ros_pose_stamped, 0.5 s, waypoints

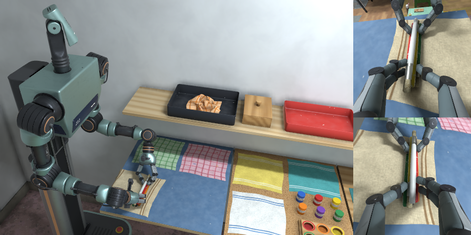R 361 -56 805, 13 67 -73, 98 0 17, 17, tips 0 -18 144, 12 15 145, -12 18 146. L 365 54 806, 13 -66 -74, -99 0 -17, 16, tips 0 16 144, 12 -16 146, -12 -19 146. Base. Camera 759 -1010 1975, -19 80 -56, 97 24 2
right_pose: {position: {x: 0.3614, y: -0.0564, z: 0.8055}, orientation: {x: -0.634, y: -0.681, z: -0.309, w: 0.196}}
right_gripper: {position: 0.0175}
right_thumb: {thumb_x: 0.0000, thumb_y: -0.0178, thumb_z: 0.1438}
right_index: {index_x: 0.0115, index_y: 0.0151, index_z: 0.1452}
right_middle: {middle_x: -0.0115, middle_y: 0.0185, middle_z: 0.1456}
left_pose: {position: {x: 0.3653, y: 0.0536, z: 0.8059}, orientation: {x: 0.639, y: -0.678, z: 0.307, w: 0.195}}
left_gripper: {position: 0.0163}
left_thumb: {thumb_x: 0.0000, thumb_y: 0.0161, thumb_z: 0.1445}
left_index: {index_x: 0.0115, index_y: -0.0160, index_z: 0.1456}
left_middle: {middle_x: -0.0115, middle_y: -0.0186, middle_z: 0.1464}
base: {forward: 0.0000, left: 0.0000, turn_left: 0.000}

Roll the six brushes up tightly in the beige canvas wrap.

right_pose: {position: {x: 0.3617, y: -0.0563, z: 0.8048}, orientation: {x: -0.634, y: -0.681, z: -0.309, w: 0.196}}
right_gripper: {position: 0.0023}
right_thumb: {thumb_x: 0.0000, thumb_y: -0.0148, thumb_z: 0.1438}
right_index: {index_x: 0.0115, index_y: 0.0130, index_z: 0.1453}
right_middle: {middle_x: -0.0115, middle_y: 0.0123, middle_z: 0.1448}
left_pose: {position: {x: 0.3656, y: 0.0535, z: 0.8051}, orientation: {x: 0.639, y: -0.678, z: 0.307, w: 0.194}}
left_gripper: {position: 0.0015}
left_thumb: {thumb_x: 0.0000, thumb_y: 0.0120, thumb_z: 0.1431}
left_index: {index_x: 0.0115, index_y: -0.0150, index_z: 0.1447}
left_middle: {middle_x: -0.0115, middle_y: -0.0126, middle_z: 0.1444}
